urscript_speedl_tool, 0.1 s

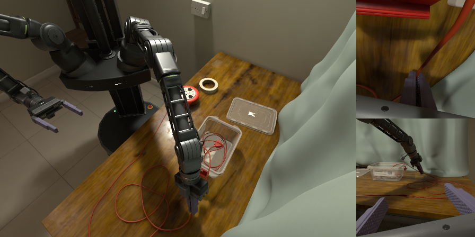R -460 585 422, 89 12 -44, -41 -23 -88, 110. L 55 702 109, 9 86 -50, 73 -41 -56, 4. Camera 742, 0 80 59, 100 0 0

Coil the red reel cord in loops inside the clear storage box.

speedl(in_tool([0.001, -0.001, -0.003, 0.00, 0.00, 0.00]), a=5) # right
rq_move(0) # right
speedl(in_tool([-0.010, 0.066, -0.227, 0.09, 0.19, 0.00]), a=5) # left
rq_move(255) # left
